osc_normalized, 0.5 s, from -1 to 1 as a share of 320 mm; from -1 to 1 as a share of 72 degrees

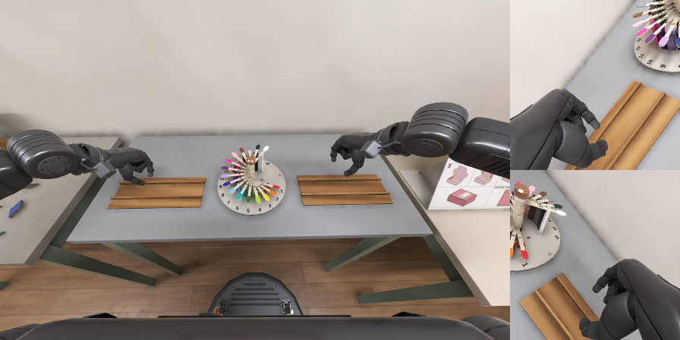R 413 -254 1015, 0 0 -100, 93 36 0, 27, tips 15 18 124, 15 76 125, 6 43 74, -10 41 66, -21 39 60. L 400 335 974, 0 0 -100, -94 34 0, 9, tips 15 -30 124, 15 -64 126, 7 -43 74, -10 -40 66, -21 -39 59. Base. Head 0 49. Camera 84 0 1392, 64 0 -77, 0 -100 0

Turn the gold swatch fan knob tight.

done
